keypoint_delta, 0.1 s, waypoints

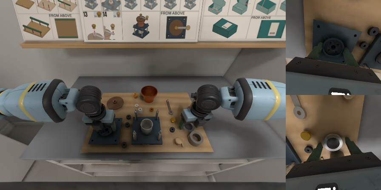R 229 471 244, 0 100 0, 99 0 14, 74. L -176 459 225, 0 100 0, 100 0 1, 68. Base. Head 0 46. Camera 1351, 0 72 70, 100 0 0

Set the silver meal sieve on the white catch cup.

R500499498539500509460500498 L500500499490499503510500502 B500500500 E500499
